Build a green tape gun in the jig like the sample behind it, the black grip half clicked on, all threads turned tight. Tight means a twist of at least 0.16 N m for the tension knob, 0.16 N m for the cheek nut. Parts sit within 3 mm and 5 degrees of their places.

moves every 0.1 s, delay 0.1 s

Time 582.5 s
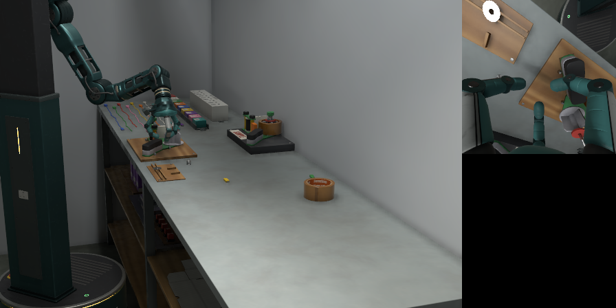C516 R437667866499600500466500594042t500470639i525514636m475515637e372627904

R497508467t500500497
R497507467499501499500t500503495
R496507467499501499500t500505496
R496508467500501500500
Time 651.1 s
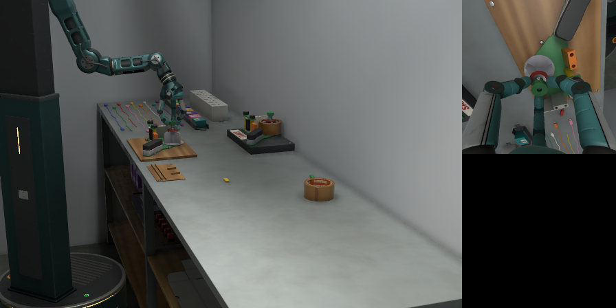C516 R440659917500600500414500552031t500476652i521512653m480512652e359599922

R500501501t500502500i497498500m502499500
R500501502t500505500i495497500m504498500
hold
R501500500500503500500t500499500i499499499m504498500
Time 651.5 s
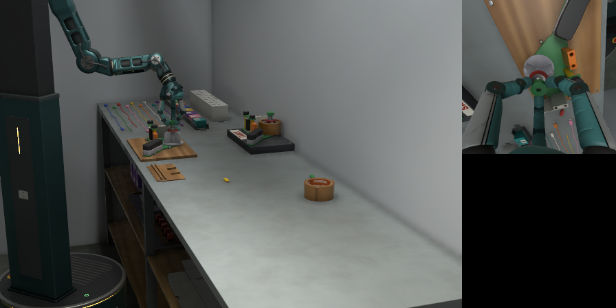C516 R440659917500600500415500552026t500479653i518511653m482511653e359599922

R501500500500516500500t500502499i495497498m503498499
R500500500500532500500t500506497i491495495m507496496
R500500500500544500500i491494496m507496496
R500499500500551501500t500507498m508496496
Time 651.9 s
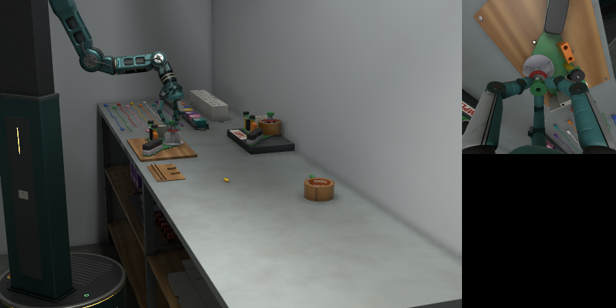C516 R440659917500600500441500581025t500479652i517510652m482510652e364597924

R500499500500555501500t500506498
R500499500500556500500t500507498i490494496m509495496
R499499499499555500500t500507497i489493495m510494495
R499499499500555500500t500508496i489493494
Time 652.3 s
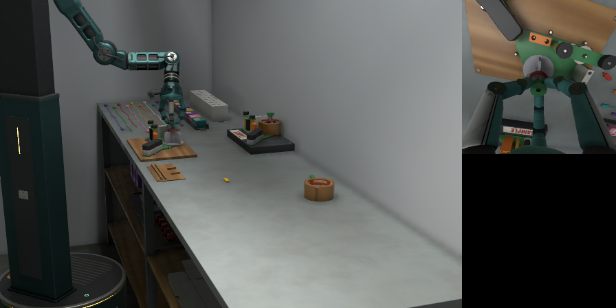C516 R440659917500600500516500599024t500480652i517510653m482510652e378589926

R499499499500555501500m511493494
R500499500500554501500t500508497
R501500500500551500500
R501500500500545500500
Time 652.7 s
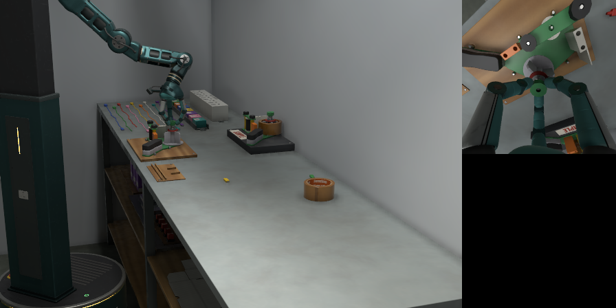C516 R440660917500600500581500559024t500480652i517510652m482510652e393577924

R500500500500528500500
R500500500
Rt500505498i492496497m507495497
R500500500500500500500
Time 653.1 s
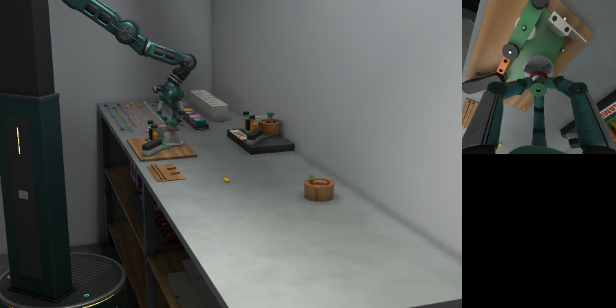C516 R440660917500600500593500538024t500480652i517510652m482510652e398571922

hold
hold
Rt500504498i494497497m506496497
R499500500t500501499i498499499m502499499
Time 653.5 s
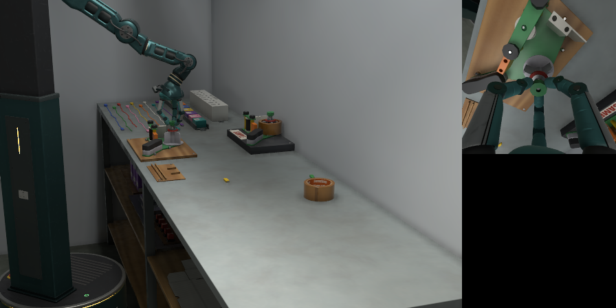C516 R440660917500600500593500538024t500479652i517510653m482510652e399571922

Rt500499500i501500500m499500500
Rt500499500i501501500m499501500
Rt500498500i502501500m499501500
Rt500498500m499501500
R500500500500497500500t500499500
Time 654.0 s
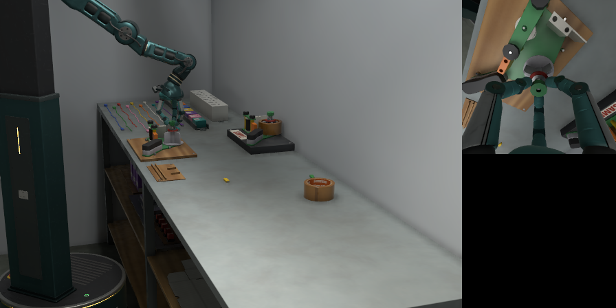C516 R440660917500600500593500538029t500477652i519511653m480512652e398572922

R500499500500484500500
R499499500500468500500i502501500
R499500500500455500500
R499500500500448500500
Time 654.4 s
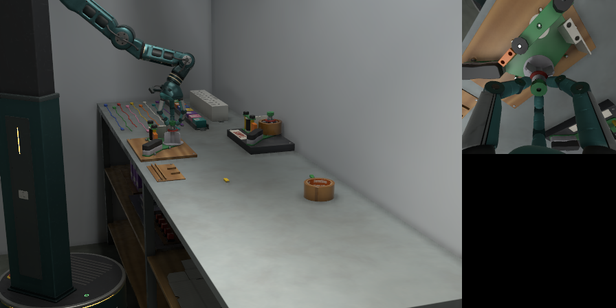C516 R440659917500600501570500571031t500476652i521512653m479512653e390580925

R499499500500445500500
R499499500500444500500
R500500501500444500500
R501500500500444499500t500499500
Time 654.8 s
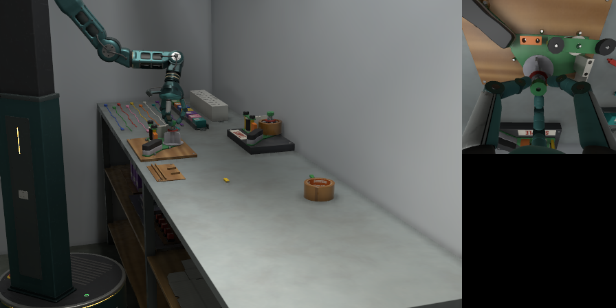C516 R440659917499600501498499600032t500476652i521512653m479512653e376591926

R501500500500444499500
R500500500500445499500
R499501501500448500500
R499501501500455499500
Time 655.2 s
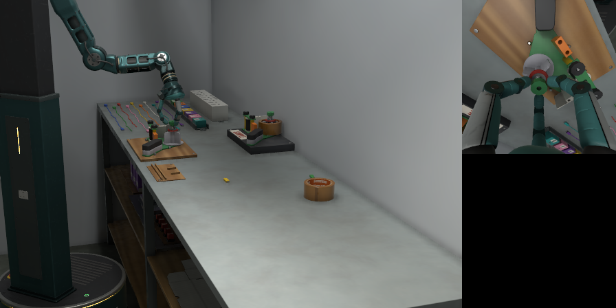C516 R440659917499600501428499569032t500476652i521512653m479512653e362598923

R500500500500473499500
R500500499500490499500
hold
hold
